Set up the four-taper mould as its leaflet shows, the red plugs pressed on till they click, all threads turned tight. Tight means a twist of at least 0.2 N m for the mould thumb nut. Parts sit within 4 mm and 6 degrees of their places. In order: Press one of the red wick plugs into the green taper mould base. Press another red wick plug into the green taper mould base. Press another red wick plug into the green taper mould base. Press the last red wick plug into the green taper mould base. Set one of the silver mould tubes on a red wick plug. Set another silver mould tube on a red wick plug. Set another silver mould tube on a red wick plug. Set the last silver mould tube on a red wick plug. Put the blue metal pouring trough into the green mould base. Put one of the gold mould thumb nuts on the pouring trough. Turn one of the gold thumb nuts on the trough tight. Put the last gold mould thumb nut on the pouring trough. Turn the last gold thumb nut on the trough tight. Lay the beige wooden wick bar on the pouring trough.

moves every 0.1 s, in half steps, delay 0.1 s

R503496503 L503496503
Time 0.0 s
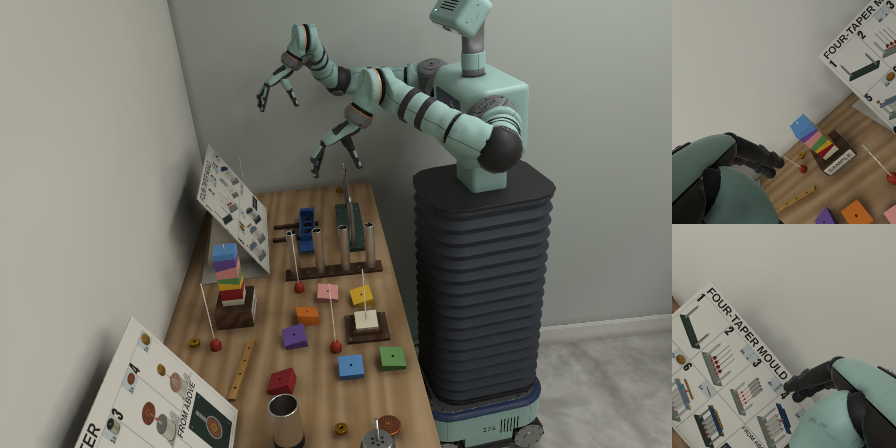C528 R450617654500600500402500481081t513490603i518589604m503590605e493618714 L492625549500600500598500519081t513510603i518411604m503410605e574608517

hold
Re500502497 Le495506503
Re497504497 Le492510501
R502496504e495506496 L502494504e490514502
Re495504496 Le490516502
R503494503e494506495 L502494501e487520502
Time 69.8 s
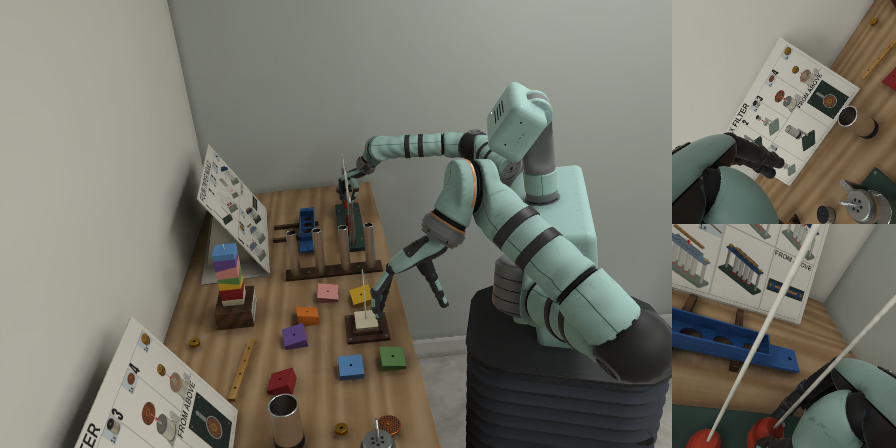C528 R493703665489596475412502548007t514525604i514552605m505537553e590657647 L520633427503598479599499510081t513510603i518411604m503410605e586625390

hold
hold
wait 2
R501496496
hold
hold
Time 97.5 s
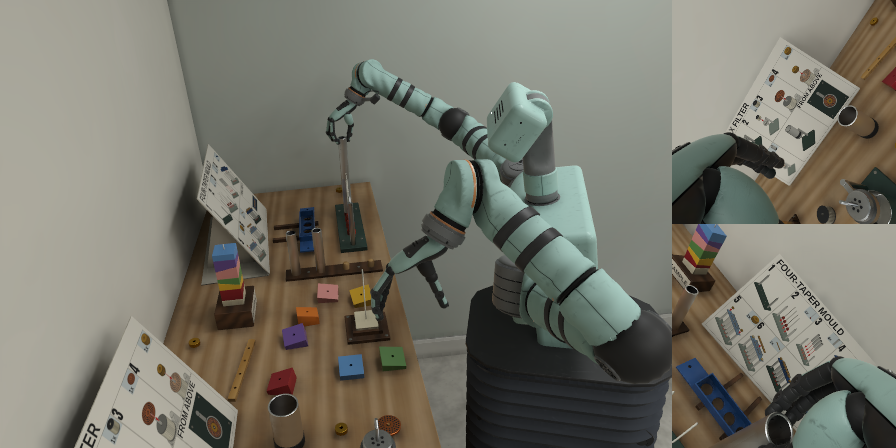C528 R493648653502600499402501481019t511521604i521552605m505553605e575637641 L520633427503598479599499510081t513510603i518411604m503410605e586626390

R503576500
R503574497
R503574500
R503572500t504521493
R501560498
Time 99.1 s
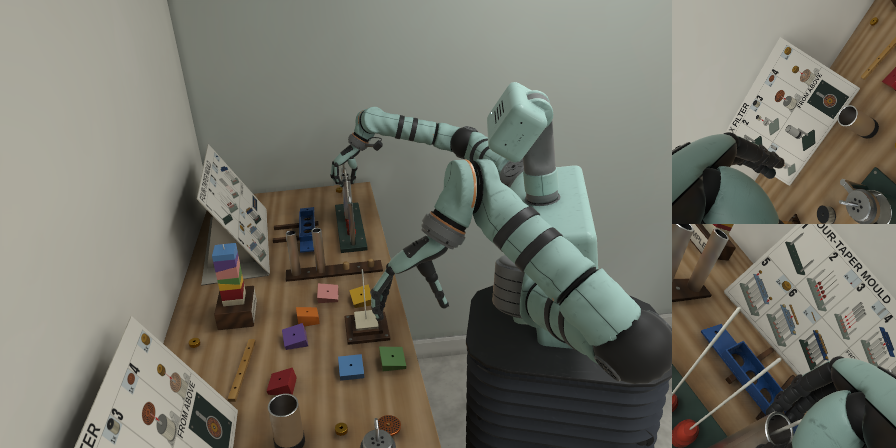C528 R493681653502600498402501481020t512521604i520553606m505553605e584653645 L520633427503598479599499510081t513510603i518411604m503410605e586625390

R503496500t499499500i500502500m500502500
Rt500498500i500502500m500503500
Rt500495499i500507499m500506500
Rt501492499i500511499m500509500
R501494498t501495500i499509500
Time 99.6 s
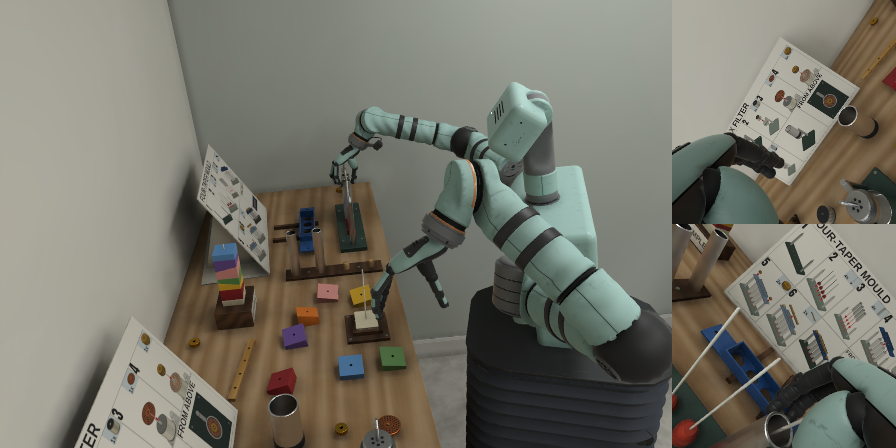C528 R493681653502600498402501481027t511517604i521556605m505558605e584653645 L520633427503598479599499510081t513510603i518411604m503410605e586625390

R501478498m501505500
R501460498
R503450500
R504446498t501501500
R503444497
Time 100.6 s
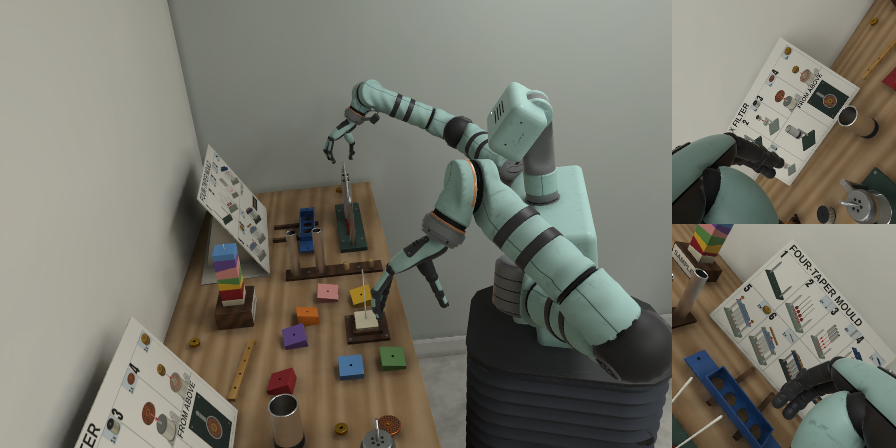C528 R491658650502600498402501482040t513513604i520565605m506566605e578643643 L520633427503598479599499510081t513510603i518411604m503410605e586625390

R452490406502514501500
R448496400502514501500
R447496399502514501500
R448496398499514502500
R448496398499514502500
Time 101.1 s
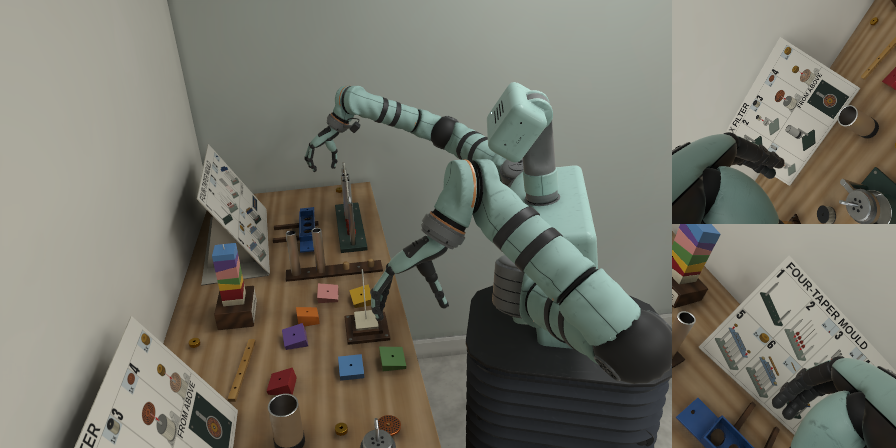C528 R478656625502600499400502495040t513513604i520565605m506566605e566641637 L520633427503598479599499510081t513510603i518411604m503410605e586625390

R448496400502514501500
R448498400502514501500
R450504402500512503500
R453516407500512503500
R458530420500512503500
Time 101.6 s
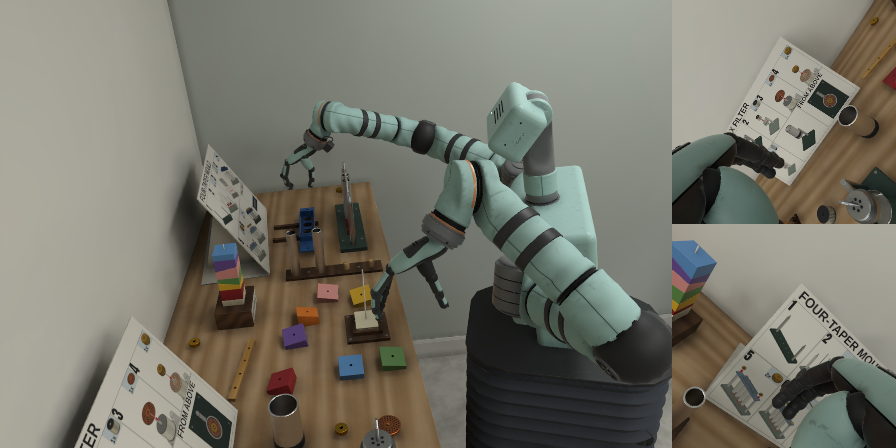C528 R463656597501600499400501508040t513513604i520565605m506566605e549638622 L520633426503598479599499510081t513510603i518411604m503410605e586625390

R472554444500508503500
R486574470502504501500
R498574490500502500500
R503560500
R503532503
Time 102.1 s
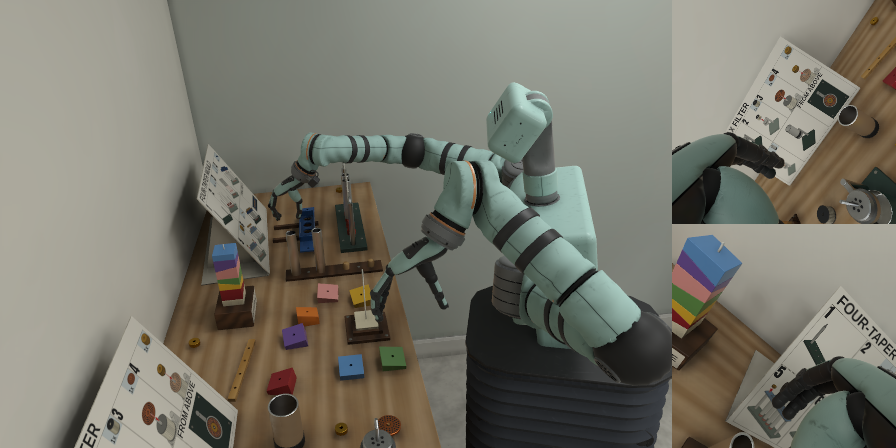C528 R455672583501600500401501515040t513513604i520565605m506566605e542645614 L520633426503598479599499510081t513510603i518411604m503410605e586625390

hold
R503498500
hold
R503500503
R502516507
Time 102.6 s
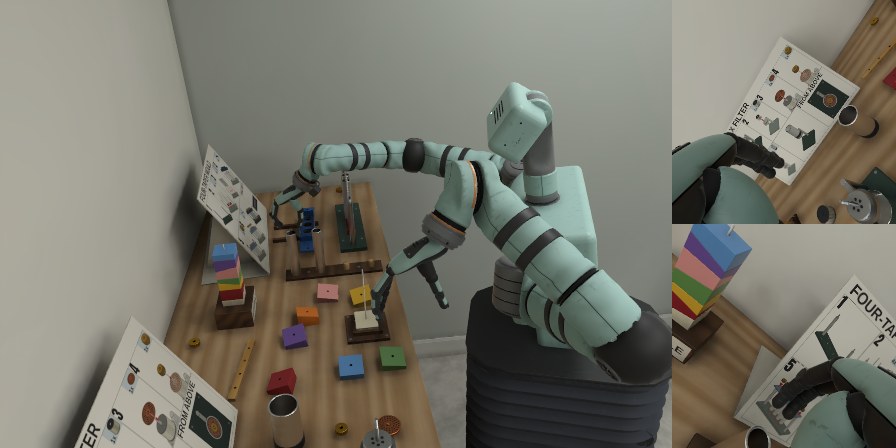C528 R455676583501600500401501515040t513513604i520565605m506566605e543647615 L520633426503598479599499510081t513510603i518411604m503410605e586626390

R503532508499500502500
R503536505
R502532504
R502518501
hold
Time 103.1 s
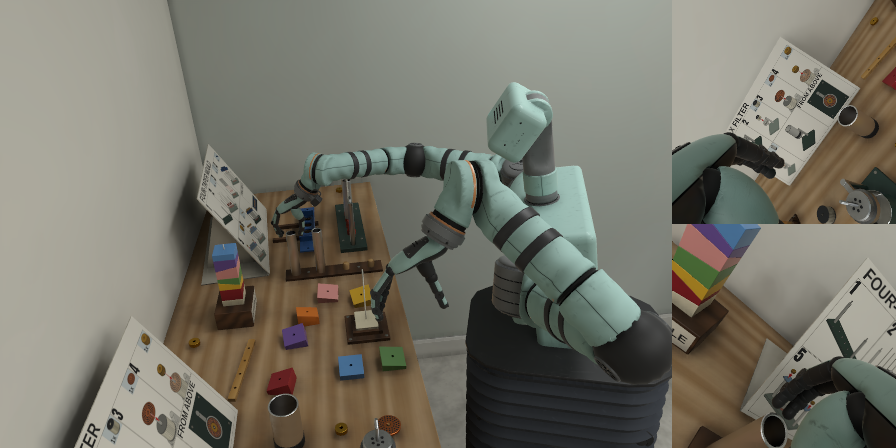C528 R455684584500600499401500515040t513513604i520565605m506566605e543652616 L520633426503598479599499510081t513510603i518411604m503410605e586626390

hold
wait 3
Rt500505500i500495500m500495500
hold
Rt500505500i500495500m500495500
Rt500504500i500495500m500495500
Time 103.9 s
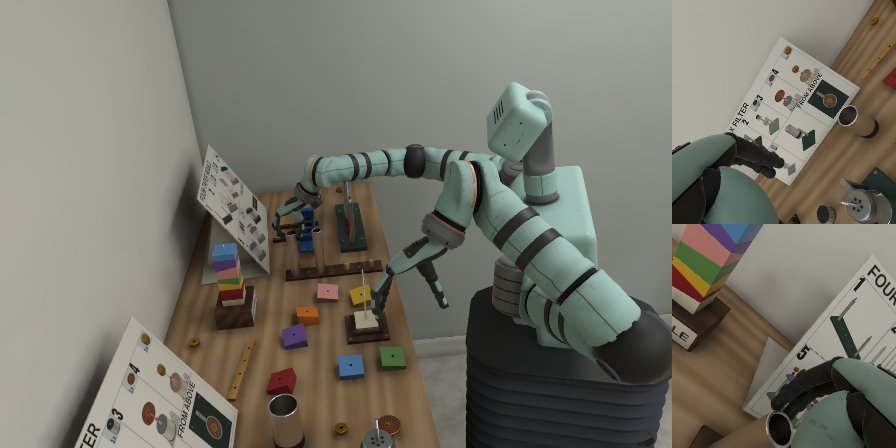C528 R455685584500600499401500515033t513516604i520562605m506562605e543652616 L520633426503598479599499510081t513510603i518411604m503410605e586626390

Rt500504500i500495500m500495500
Rt500504500i500495500m500495500
Rt500504500i500495500m500495500
Rt500499500i500494500m499500500
Rt500504499i500498499m500498499
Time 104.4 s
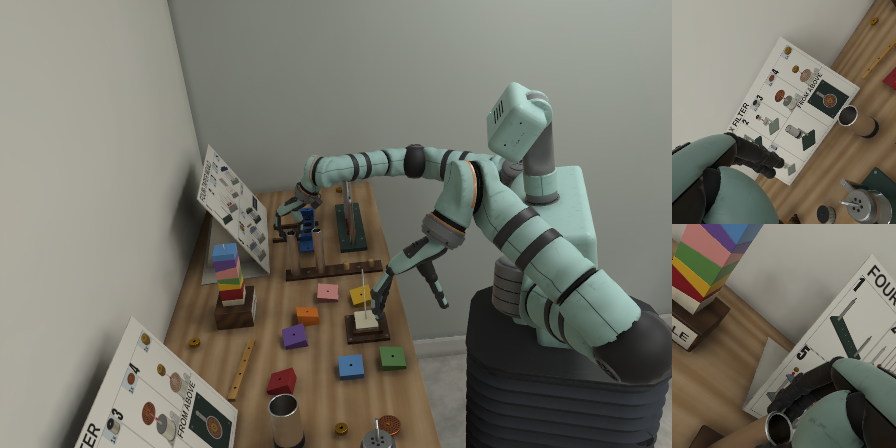C528 R455685584500600499401500515022t513520605i520555606m506556605e543652616 L520633426503598479599499510081t513510603i518411604m503410605e586626390

Rt501513497i499496498m500495498
Rt502520494i499493497m500492497
Rt501515496i499494498m500494498
Ri499492498m499493497
Rt501514496
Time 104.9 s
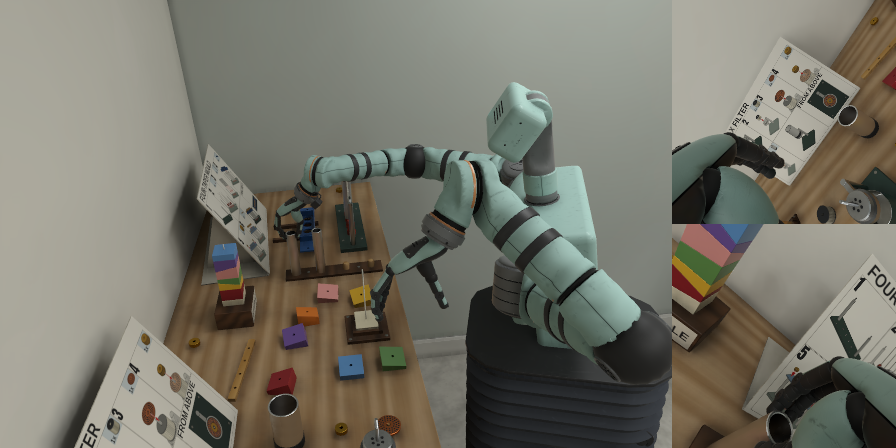C528 R455685584500600499401500515019t513523604i520554605m506555605e543652616 L520633426503598479599499510081t513510603i518411604m503410605e586626390

hold
Rt501515496m500493498
hold
R504486501t501516495i498491497m500492497
R504464501
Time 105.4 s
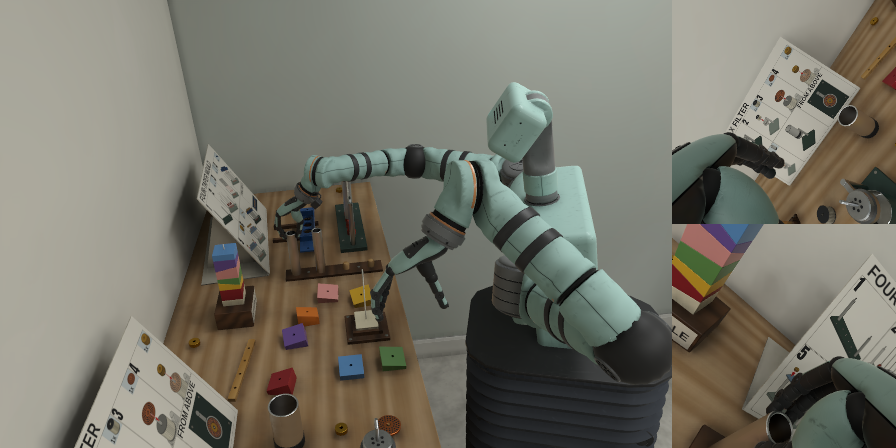C528 R455685584500600499401500515019t513523604i521554605m505555605e543652616 L520633426503598479599499510081t513510603i518411604m503410605e586626390

R503444500t502517495
R503428500e495458490
R503418500t502518494i498490497m500491497
R503410503t502519494
R503408503
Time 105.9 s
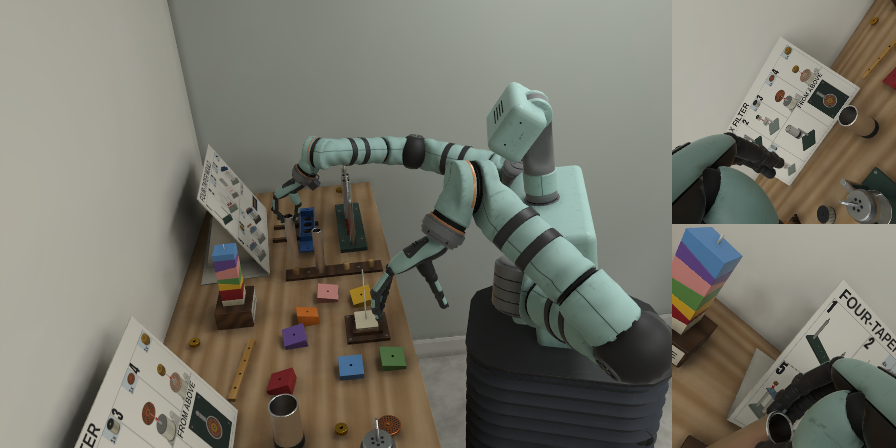C528 R455670584500600499401500515019t513523604i520554605m505554605e543644615 L520633426503598479599499510081t513510603i518411604m503410605e586625390

R503408500502500501500m500491496
R503406500
R506406502
R512406513500498500500
R520408525500496500500
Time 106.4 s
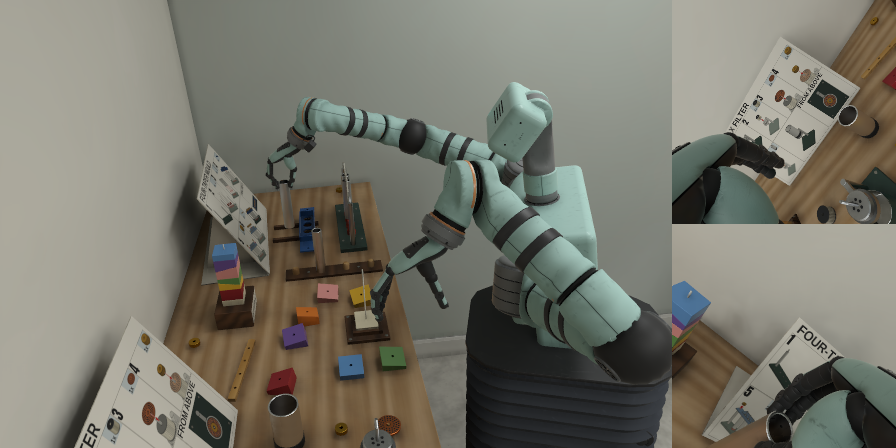C528 R455645584500600500401500515019t513522604i520554605m505554605e542630609 L520633426503598479599499510081t513510603i518411604m503410605e586625389

R533418544500494500500
R546434566500490500500
R559456585500486500500
R566478596500484500500
R569490601500484500500
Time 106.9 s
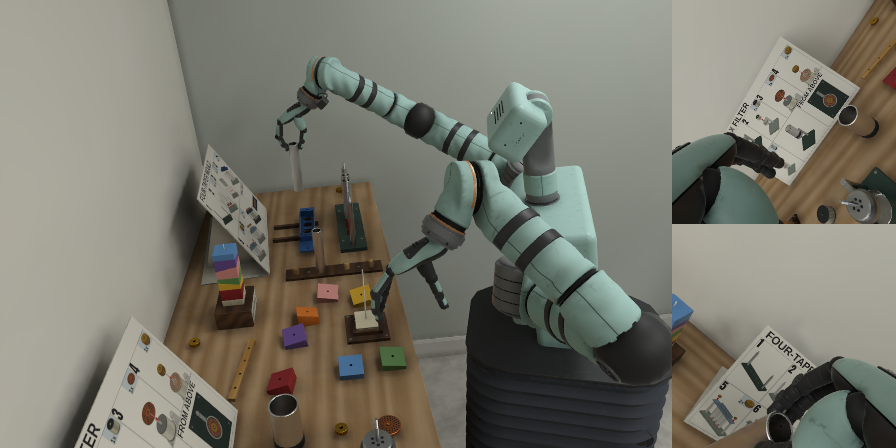C528 R465626598500600500400500507019t513522604i520554605m505554605e548622614 L520633426503598479599499510081t513510603i518411604m503410605e586625390

R570496602498482499500
R572498601498482499500
R570498600498484499500
R569504598498484499500
R567510594498484499500
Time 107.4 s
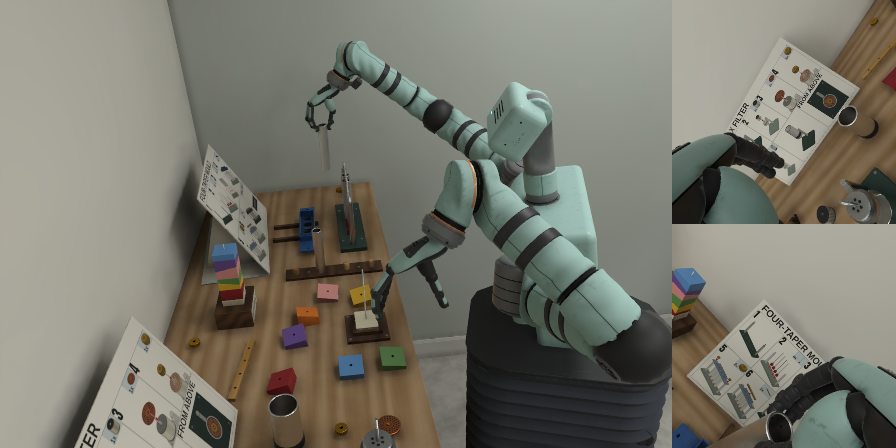C528 R483625626500600499400499490019t513522604i520554605m505554605e563627631 L520633427503598479599499510081t513510603i518411604m503410605e586625389

R553522574501488498500
R532540543501492498500
R514538517
R505516504
hold
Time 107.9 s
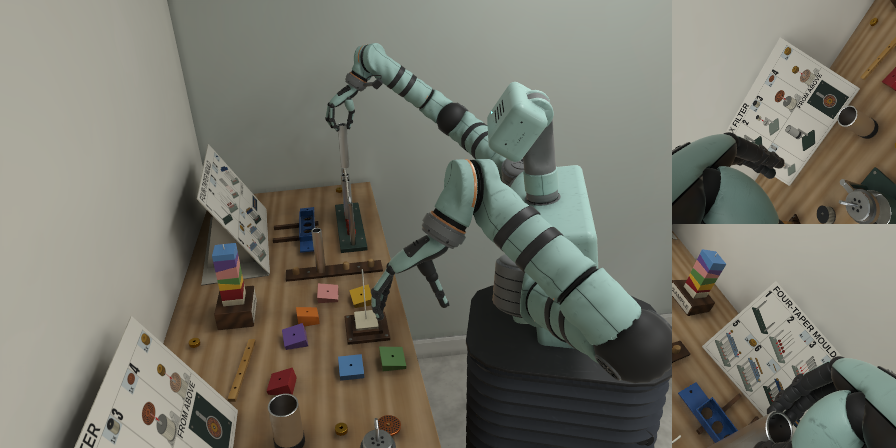C528 R494633643500600499402500481019t513522604i520554605m505554605e573633639 L520633427503598479599499510081t513510603i518411604m503410605e586625389

Rt501520494i499490497
hold
hold
R501516498
R500538497
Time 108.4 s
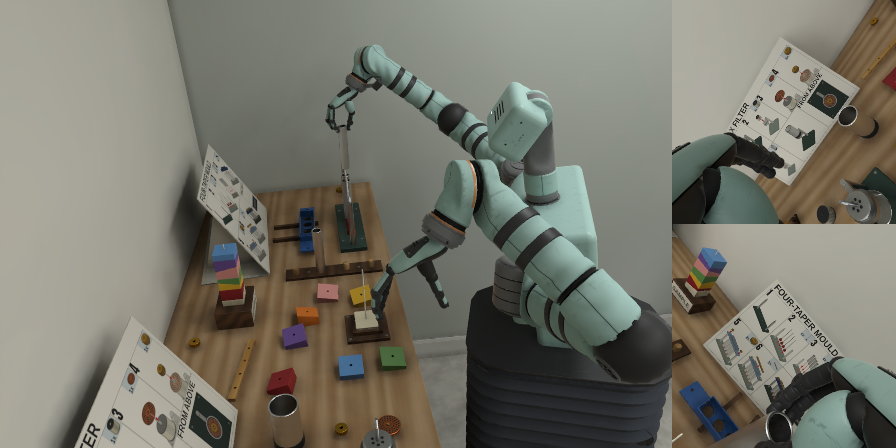C528 R494634643500600499402500481019t513523604i520554605m505554605e573633639 L520633427503598479599499510081t513510603i518411604m503410605e586625389

R501556498
R503568500
R503574500
R503576500
R503576500e522532511
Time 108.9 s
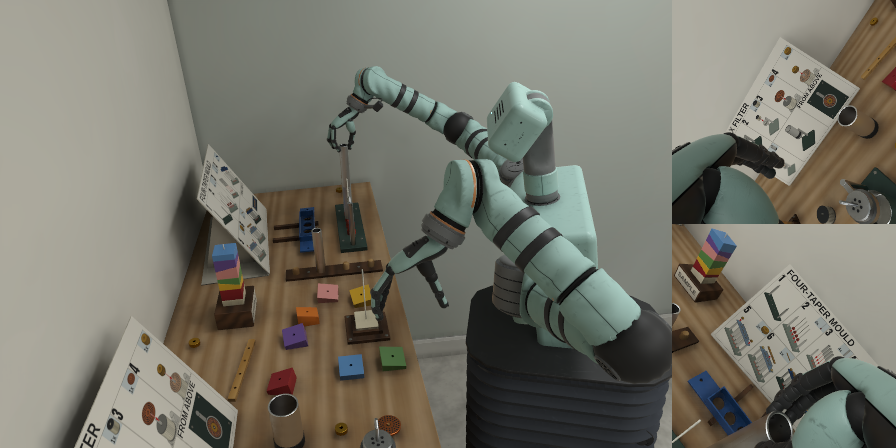C528 R494650643500600499402500481019t513523604i520554605m505554605e579642643 L520633427503598479599499510081t513510603i518411604m503410605e586625389

R503576500e521528510
R503576497
R501574498
R503558500
R503544500
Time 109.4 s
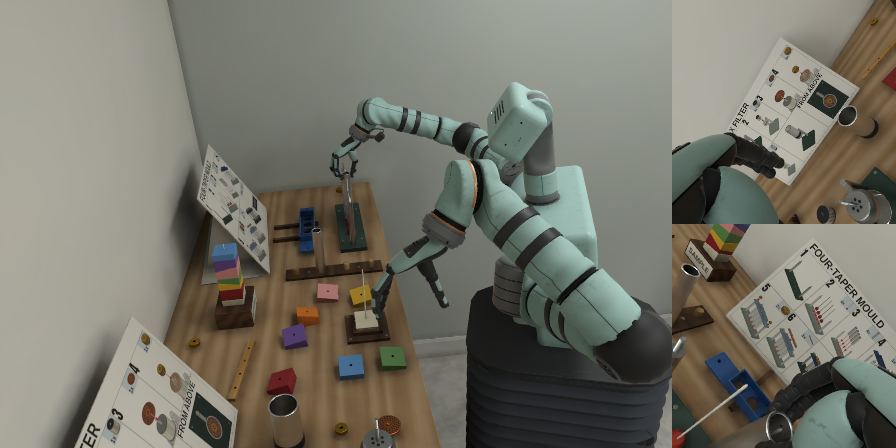C528 R494672643500600499402500481019t513523604i520554605m505554605e585651646 L520633427503598479599499510081t513510603i518411604m503410605e586625390

R503532500
R503522497
R503510497
hold
hold
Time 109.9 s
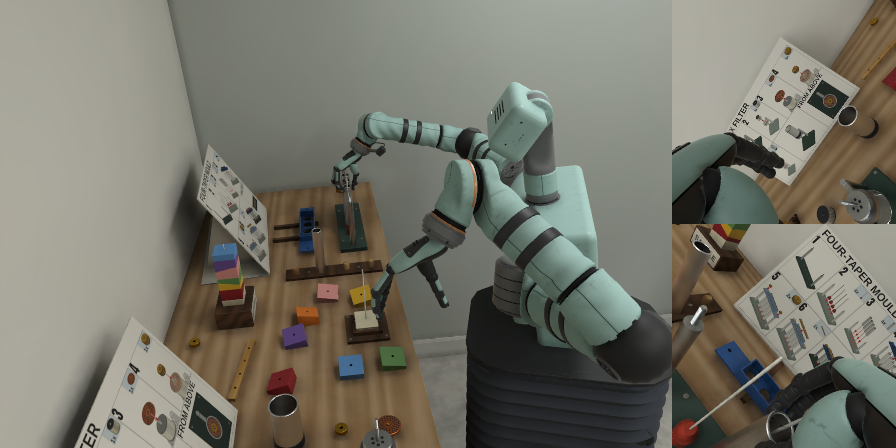C528 R494681642500600499402500481019t513523604i520554605m505554605e587655646 L520633427503598479599499510081t513510603i518411604m503410605e586625390

hold
Rt501515496i499493498m500493498
R502498501t500505499i500497499m500498499
Rt500499500i500501500m500501500
R501498498t500499500i500501500m500501500
Rt500499500i500502500m500502500
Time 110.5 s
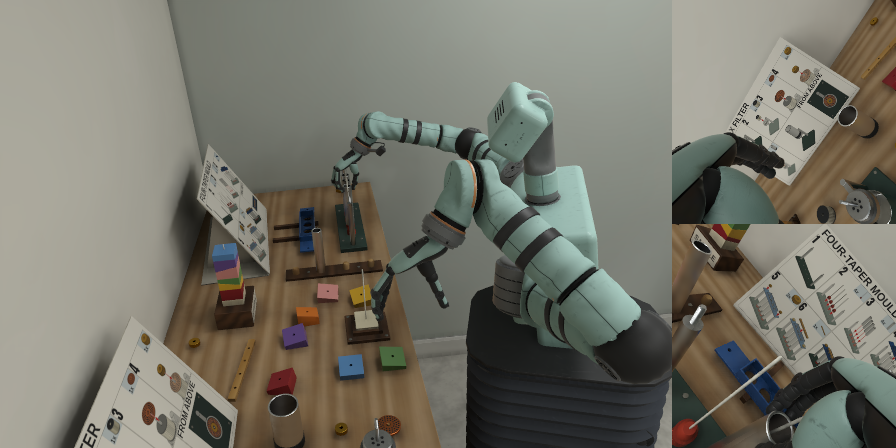C528 R494681643500600499402500481022t513521605i521555605m505556605e587655646 L520633427503598479599499510081t513510603i518411604m503410605e585625390

Rt500498500i500502500m500502500
Rt500495500i499507500m500506500
R503494500t500492500i499509500m500508500
R503476500t500494500
R501458498m500504500
R501448498
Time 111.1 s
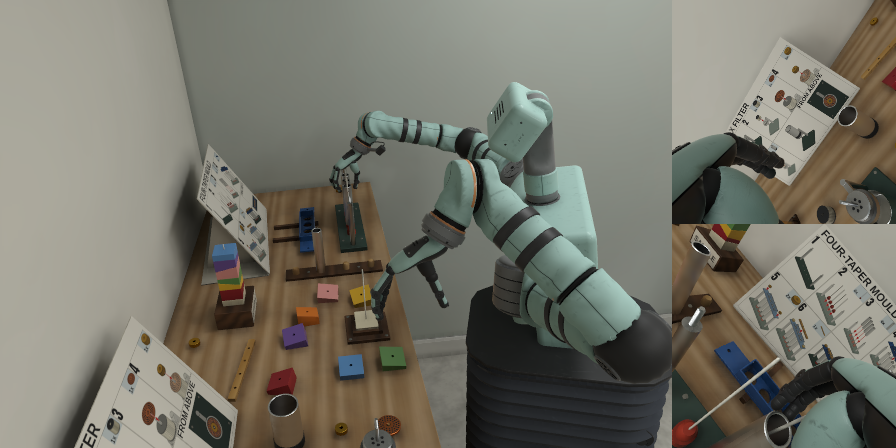C528 R494679643500600498402500481037t512514605i520564605m505564605e586654646 L520633427503598479599499510081t513510603i518411604m503410605e586625390

R503444500
R503438500
R501436496
R492438475500504500500
R483444449500508500500
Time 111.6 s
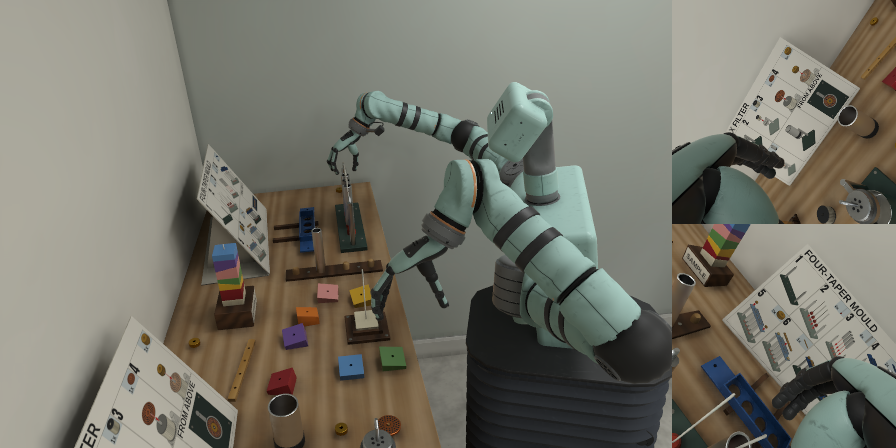C528 R494664642501600498402500481040t512513605i520565605m505565605e583647645 L520633427503598479599499510081t513510603i518411604m503410605e586625390

R473464421501514498500
R464482401500518500500
R460490390502518501500
R462496388502518501500
R460498387499520502500
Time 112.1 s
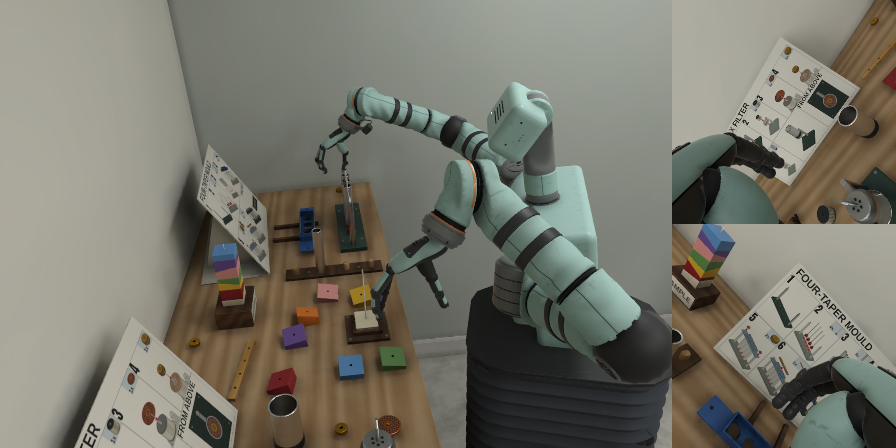C528 R486656620501600499400501494040t512513605i520565605m505565605e573642640 L520633427503598479599499510081t513510603i518411604m503410605e586625390

R460500390499520502500
R462510394502518501500
R465526402502516501500
R476552430499512502500
R488574458499506502500
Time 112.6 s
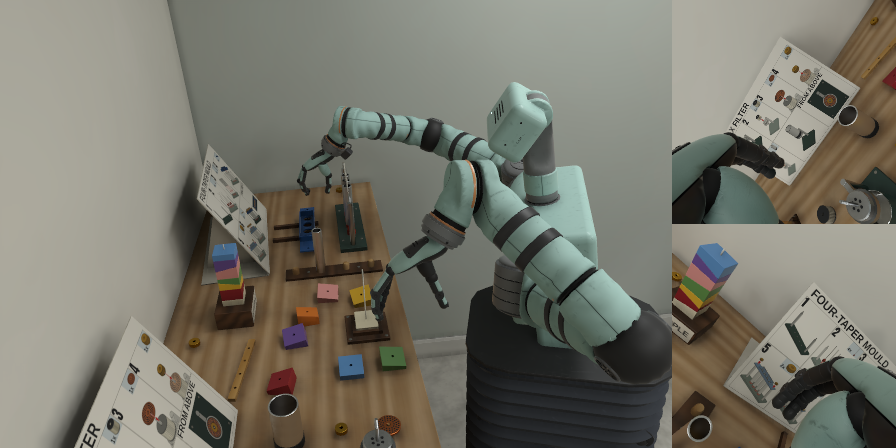C528 R475659591501600500401501512040t512513605i520565605m505565605e555640628 L520633426503598479599499510081t513510603i518411604m503410605e586625390

R496576483
R501564498
R504536501
hold
R503498500500502500500
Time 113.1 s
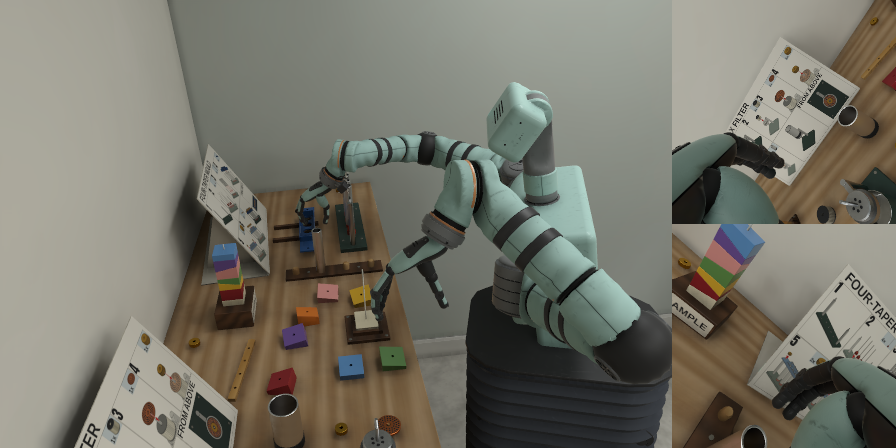C528 R472677585500600500401500515040t512513605i520565605m505565605e553648627 L520633427503598479599499510081t513510603i518411604m503410605e586626390

hold
hold
R505514504
R503530505
R503534505
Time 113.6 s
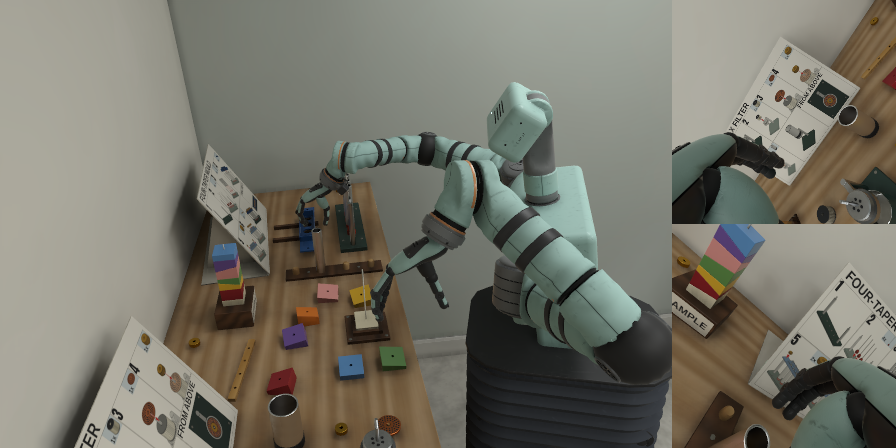C528 R473678585500600500401500516040t512513605i520565605m505565605e553649628 L520633426503598479599499510081t513510603i518411604m503410605e586625390

R504530501
R503518500
hold
hold
hold
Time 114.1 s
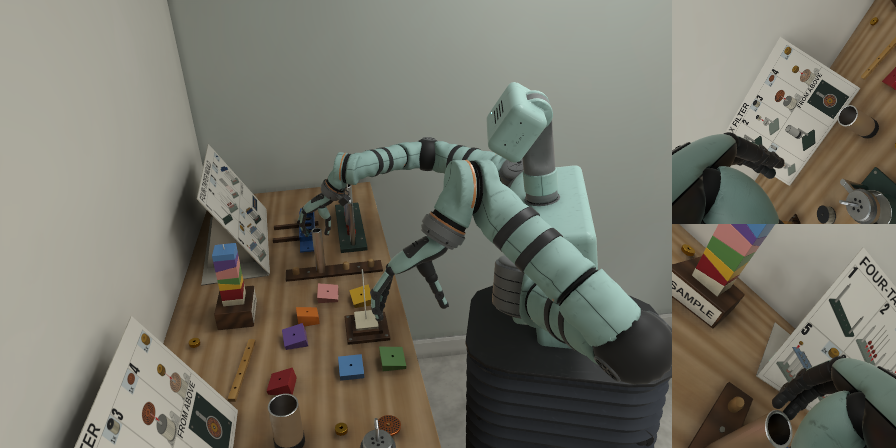C528 R473685585500600500401500515040t512513605i520565605m505565605e554653628 L520633426503598479599499510081t513510603i518411604m503410605e586625390

Rt500506500i500495500m500495500
hold
Rt500506500i500495500m500495500
Rt500505500i500495500m500495500
Rt500505500i500495500m500496500
Rt500505500i500495500m500495500
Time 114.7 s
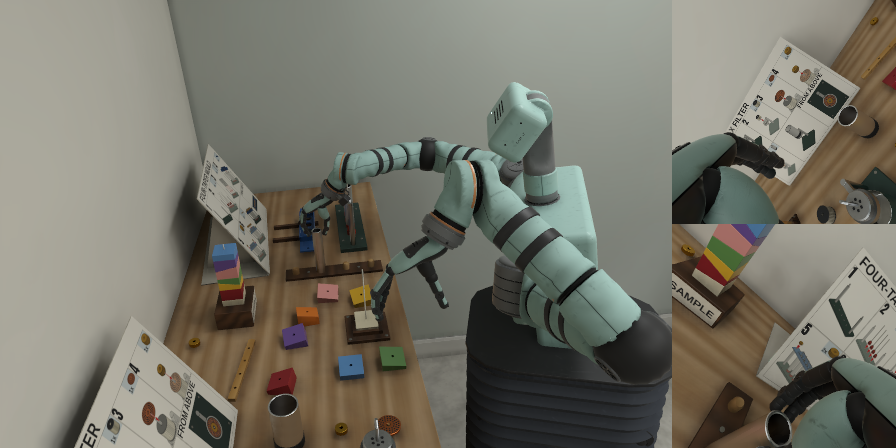C528 R473685585500600500401500515027t513520605i520559605m505559605e554653628 L520633426503598479599499510081t513510603i518411604m503410605e586625390

Rt500505500i500495500m500495500
Rt500501500i500499500m501500500
Rt501508498i499496499m500498499
R504498501500498500500t502516495i499493498m500494498
Rt502521492i499490496m499491496
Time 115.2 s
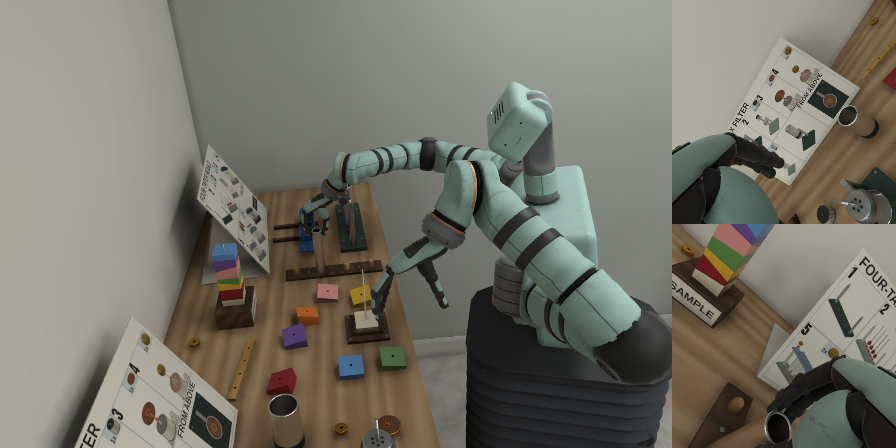C528 R473685585500600500401500516022t513522605i520556606m506557605e554653628 L520633426503598479599499510081t513510603i518411604m503410605e586625390

R502496501t502520493
R502496501t502520493i498488496m499489496
Ri498488497
hold
hold
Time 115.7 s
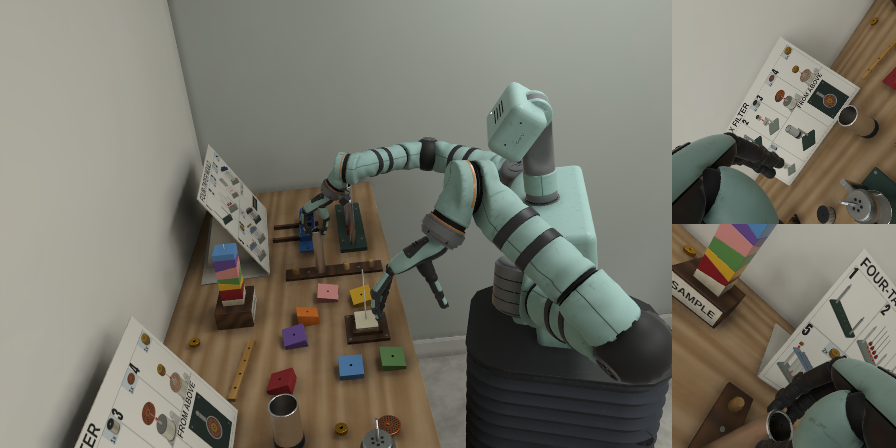C528 R473685585501600500401501515019t513524604i520555605m505555605e554653628 L520633426503598479599499510081t513510603i518411604m503410605e586625390

hold
R503476500
R503452500
R503436500
R503424500
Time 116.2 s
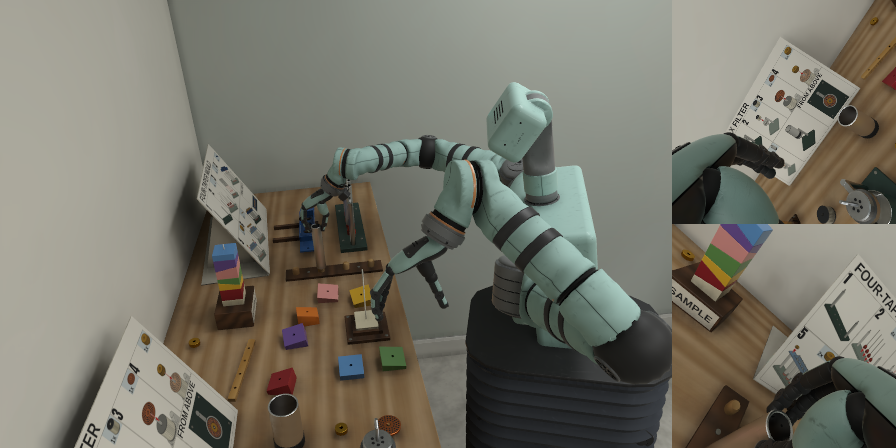C528 R473680585500600500401500515019t513524604i521555605m504555605e554650628 L520633426503598479599499510081t513510603i518411604m503410605e586625390

R502416501
R503410503
R506408505
R509408511502498501500
R515412529500494503500
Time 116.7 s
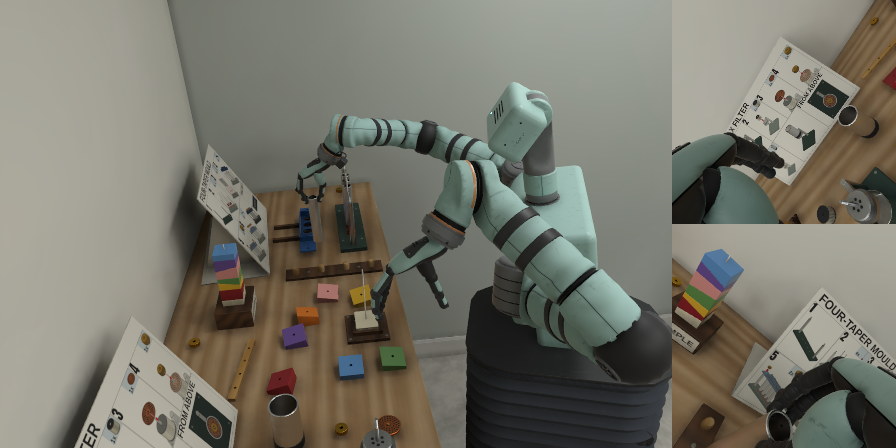C528 R473658586501600500401501515019t513524604i521555605m504555605e552638625 L520633426503598479599499510081t513510603i518411604m503410605e586625390

R525418548499490502500
R537434571500486500500
R545450589500482500500
R550466598500480500500
R553476604500478500500
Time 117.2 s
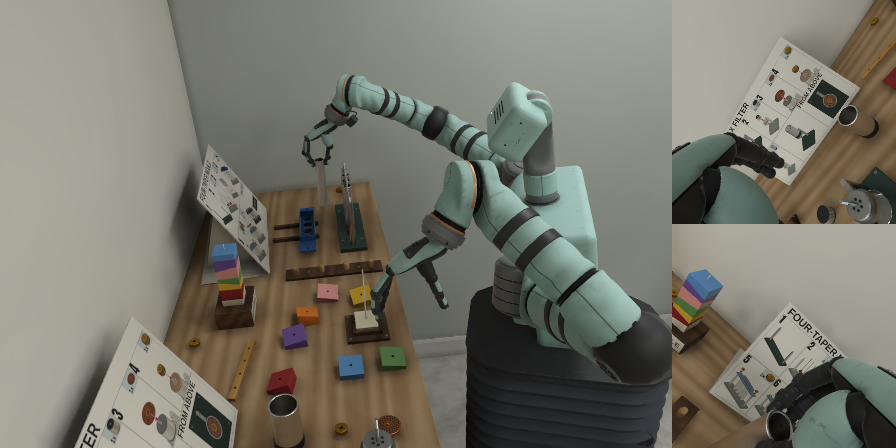C528 R480639601499600500400500503019t513524604i521555605m504555605e561631631 L520633426503598479599499510081t513510603i518411604m503410605e586626390

R554480606500478500500
R552482602500480500500
R543484585502482501500
R532488561502486501500
R518492531
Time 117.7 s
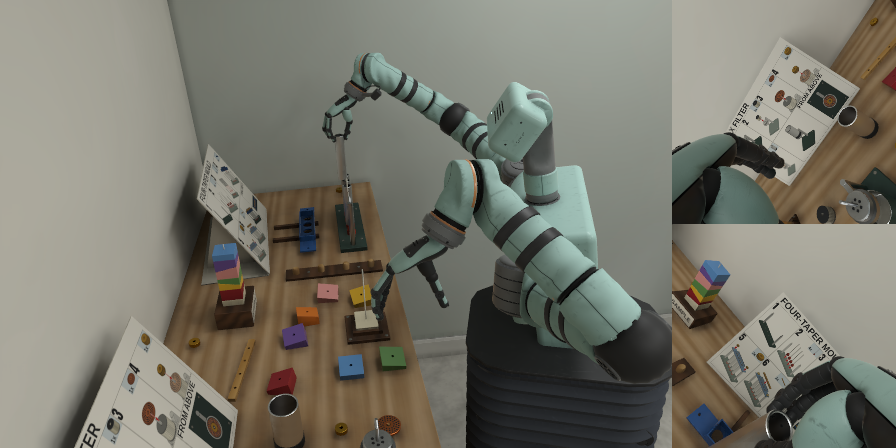C528 R493634628498600499401498483019t513524604i521555605m504555605e575633640 L520633427503598479599499510081t513510603i518411604m503410605e586626389

R506496508
hold
hold
hold
Rt501520493m501491496
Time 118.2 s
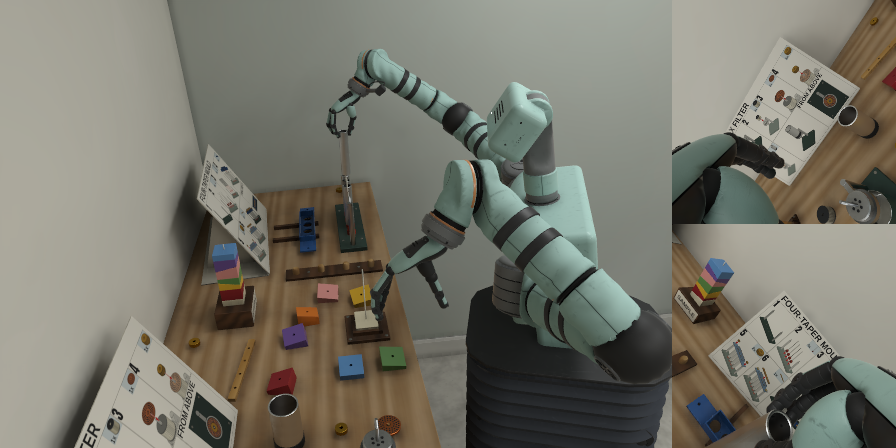C528 R495634633498600500402498481019t513524604i521555605m504555605e577633641 L520633427503598479599499510081t513510603i518411604m503410605e586625390

hold
R503496497
hold
hold
hold
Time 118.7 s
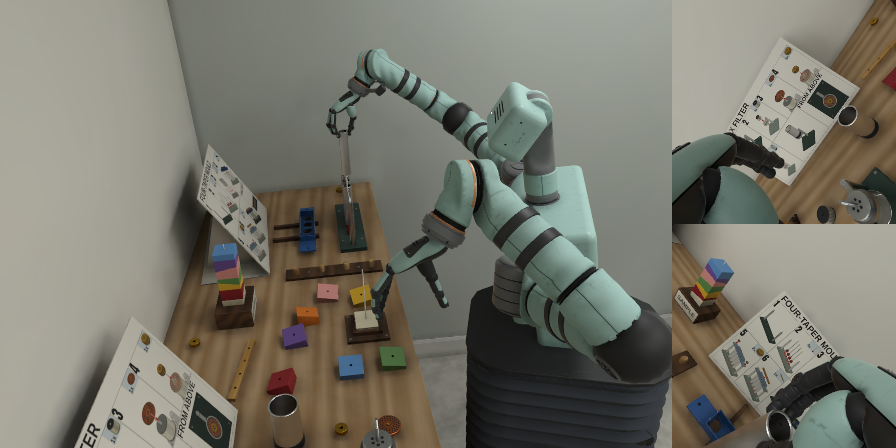C528 R495634632499600500402498481019t512524604i521555605m506556605e577633640 L520633427503598479599499510081t513510603i518411604m503410605e586625390

R503516500
R503538500e508530507
R503556500e511536512
R503568500
R503574500
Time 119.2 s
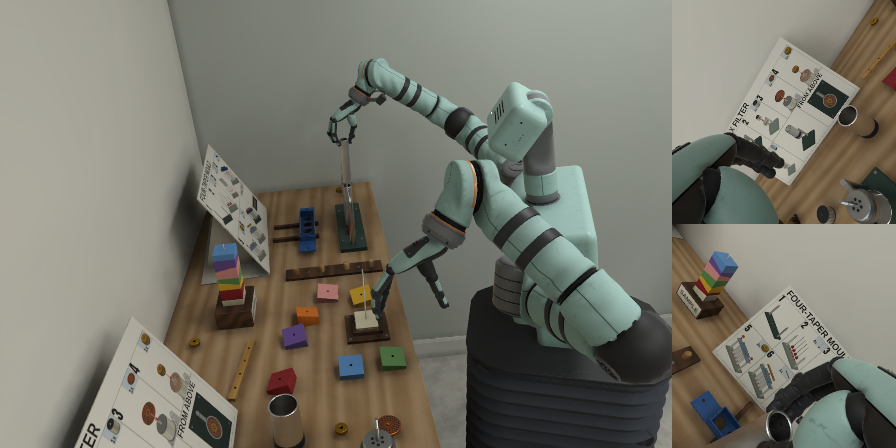C528 R495642632498600500402498481019t512524604i521555605m506556605e579638642 L520633427503598479599499510081t513510603i518411604m503410605e586625389

R503576500t504520493i497488496m499490496
R503576500
R501576498
R501576498
R503572500
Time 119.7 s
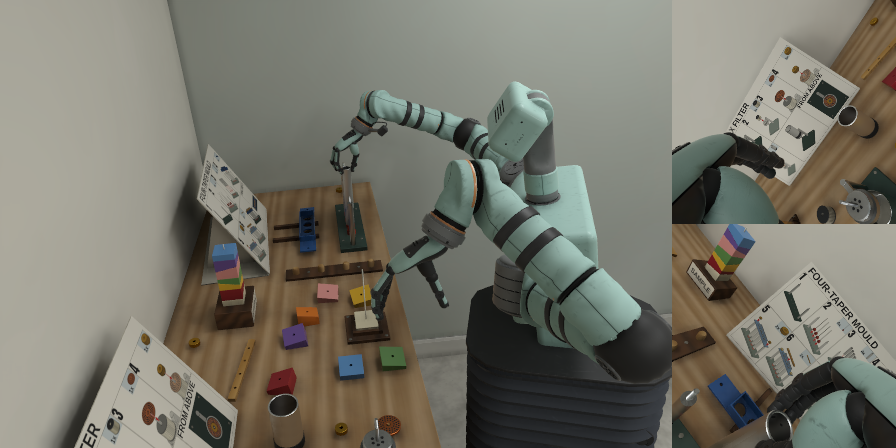C528 R495664632498600500402498481019t513524604i520555605m505555605e585648646 L520633427503598479599499510081t513510603i518411604m503410605e586625389

R503558500
R503542500
R501530498
R501522498
R503510500
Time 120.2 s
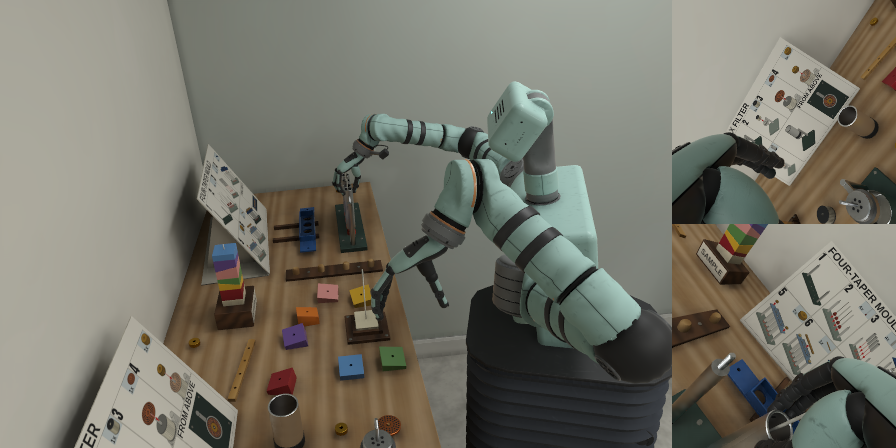C528 R495679632498600500402498481019t513524604i520555605m505555605e588654647 L520633427503598479599499510081t513510603i518411604m503410605e586625389

hold
hold
hold
R501496498t501510497i499494498m500495498
Rt501500500i500499500m500499500
R503494500t500499500i500501500m500501500
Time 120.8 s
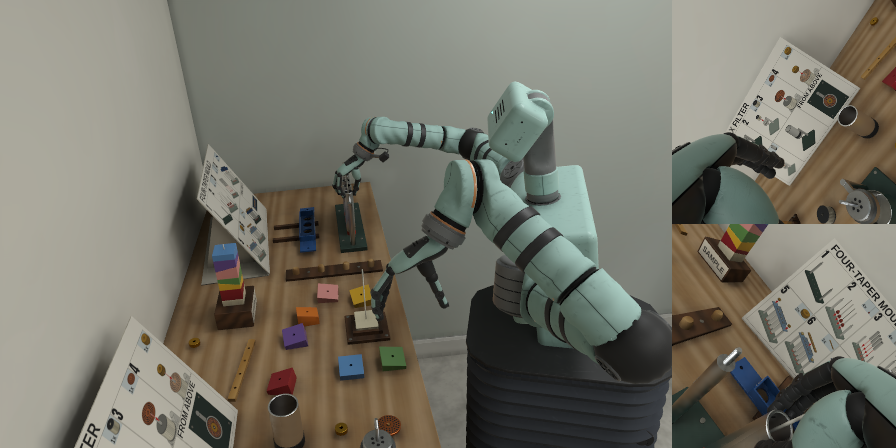C528 R495681632498600500402498481019t513523604i520555605m505555605e588655647 L520633427503598479599499510081t513510603i518411604m503410605e586625389

Rt500499500i500502500m500502500
Rt500499500i500502500m500503500
Rt500498500i500503500m500503500
Rt500492500i500508500m500508500
R501494498
